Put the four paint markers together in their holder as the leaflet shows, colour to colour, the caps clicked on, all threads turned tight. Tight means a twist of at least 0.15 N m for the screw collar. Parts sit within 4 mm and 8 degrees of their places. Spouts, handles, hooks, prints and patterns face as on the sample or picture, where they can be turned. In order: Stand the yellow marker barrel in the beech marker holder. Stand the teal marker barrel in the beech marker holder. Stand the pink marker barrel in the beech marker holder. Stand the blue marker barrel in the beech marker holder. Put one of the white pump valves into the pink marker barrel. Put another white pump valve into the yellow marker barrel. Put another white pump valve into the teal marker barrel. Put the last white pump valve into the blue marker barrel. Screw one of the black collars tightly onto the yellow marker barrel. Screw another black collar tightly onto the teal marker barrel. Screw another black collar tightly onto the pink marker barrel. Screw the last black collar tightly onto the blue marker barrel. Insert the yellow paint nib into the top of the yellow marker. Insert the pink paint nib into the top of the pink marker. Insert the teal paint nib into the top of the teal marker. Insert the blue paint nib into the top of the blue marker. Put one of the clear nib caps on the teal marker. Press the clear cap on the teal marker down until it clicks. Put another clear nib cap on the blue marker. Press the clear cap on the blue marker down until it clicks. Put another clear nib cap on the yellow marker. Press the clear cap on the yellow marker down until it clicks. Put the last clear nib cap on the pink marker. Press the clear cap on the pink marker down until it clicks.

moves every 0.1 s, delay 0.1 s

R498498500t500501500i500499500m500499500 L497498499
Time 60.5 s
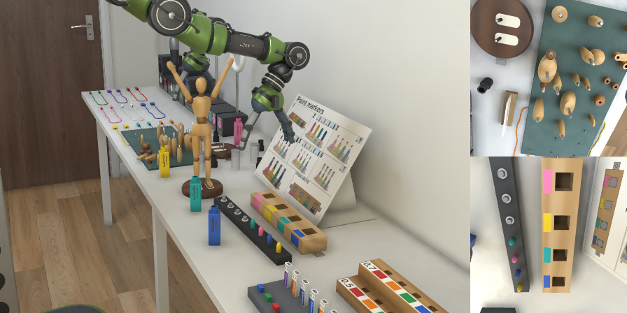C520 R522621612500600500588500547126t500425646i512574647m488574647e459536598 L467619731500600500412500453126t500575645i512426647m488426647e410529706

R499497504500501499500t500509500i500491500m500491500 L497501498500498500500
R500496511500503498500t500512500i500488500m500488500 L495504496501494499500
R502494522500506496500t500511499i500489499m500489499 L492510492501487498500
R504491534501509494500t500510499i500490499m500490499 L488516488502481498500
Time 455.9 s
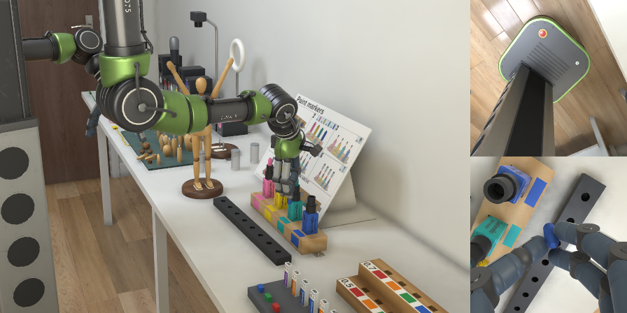C520 R534635566502600495448497415001t500491646i512513648m488506646e451567507 L423615606500600500596500471126t500575645i512426647m488426647e338548560

R537479509495492498500
R526497506496494499500
R514508503
R504510501
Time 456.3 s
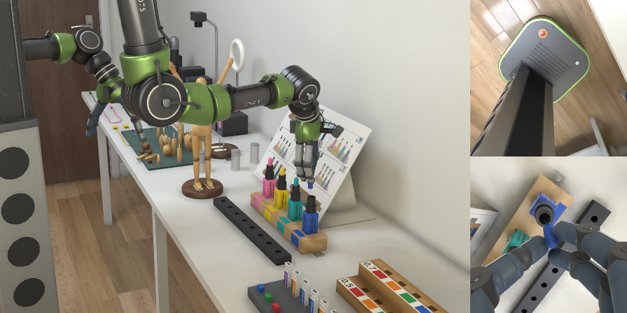C520 R546629569504599490455493411001t500491646i512513648m488506646e462566514 L423615607500600500596500471126t500575645i512426647m488426647e338548560

hold
hold
Rt500503499i500493497
hold
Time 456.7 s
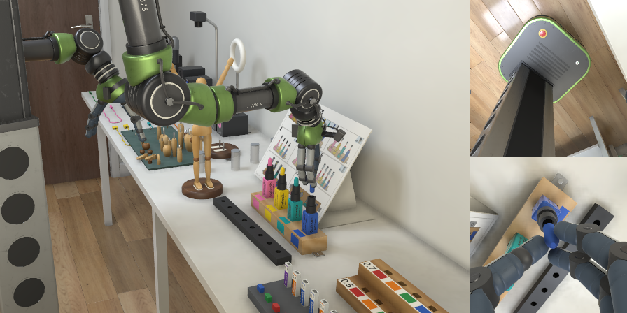C520 R546631569504599490456493411001t500491646i512513648m488506646e463566514 L423615606500600500596500471126t500575645i512426647m488426647e338548560

hold
R500500500500500501500
R500501500501500502500
R500502499501500503500
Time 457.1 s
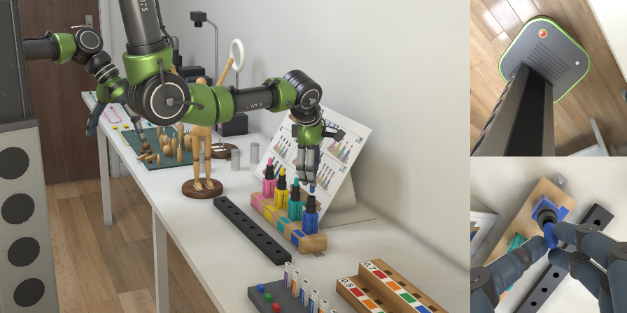C520 R546631569503599490456493411001t500491646i512512647m488506646e463566514 L423615607500600500596500471126t500575645i512426647m488426647e338548560

R500503499501500503500
R501504499
R500506500
R499509500
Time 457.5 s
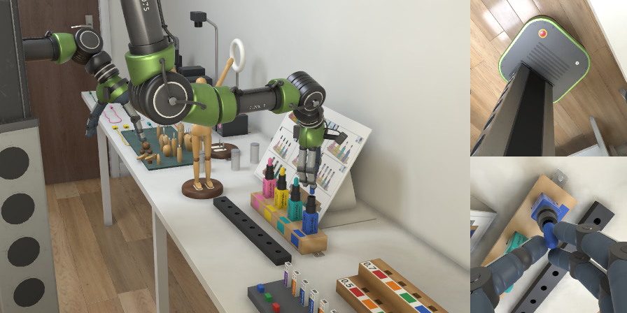C520 R547632569500600491456492411001t500491646i512512647m488506646e464566515 L423615607500600500596500471126t500575645i512426647m488426647e338548560

R499511500
R499512500
R499512499
R499511499
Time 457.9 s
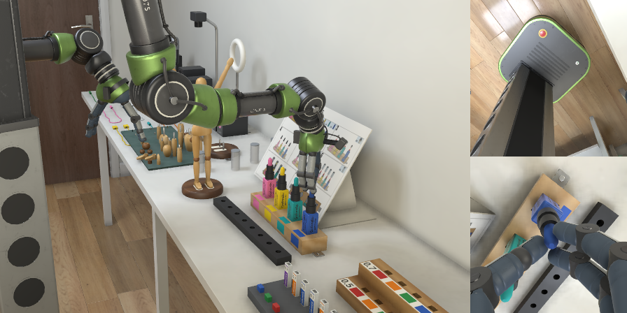C520 R547635569500600491456492411001t500491646i512512647m488506646e465566515 L423615607500600500596500471126t500575645i512426647m488426647e338548560

R499510499
R499509499
R500509499
R499507499
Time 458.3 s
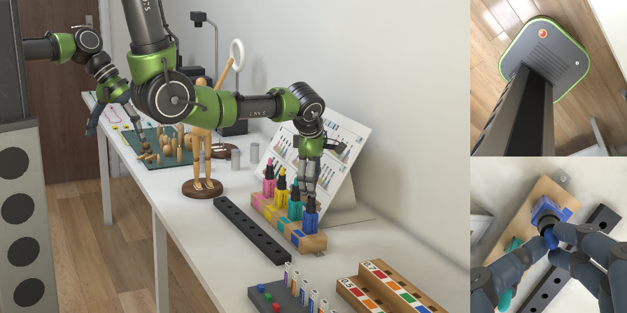C520 R547638569501600491456492411001t500491646i512512647m488506646e465566516 L423615606500600500596500471126t500575645i512426647m488426647e338548560

R499506499
R499504499
R499502499
R499500499
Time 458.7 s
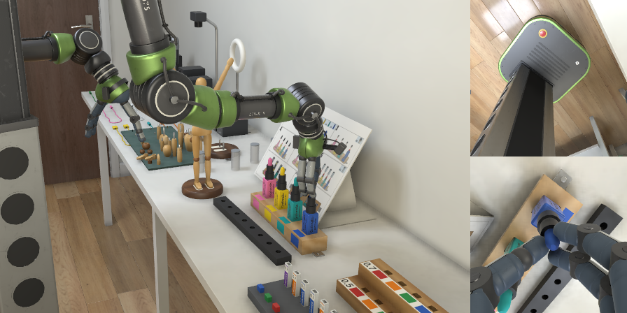C520 R547638569501600491456492411000t500492645i512513647m488506646e465566516 L422615606500600500596500471126t500575645i512426647m488426647e338548560

R499499499
R499499499
hold
hold
Ri500495499
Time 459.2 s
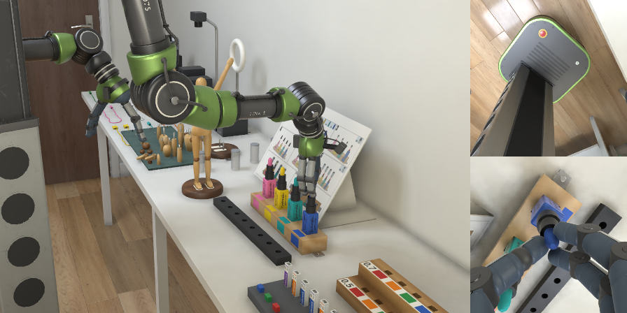C520 R547638569500600491456492411001t500491646i512513647m488506646e465566516 L423615607500600500596500471126t500575645i512426647m488426647e338548560

Rt500501500i500498500
Rt500499500i500501500m500501500
Rt500498500i500502500m500503500
Rt500496499i500503499m500504500
Rt500495500i500504500m500505500
Rt500491500i500507500m500509501
Rt500493500i500504500
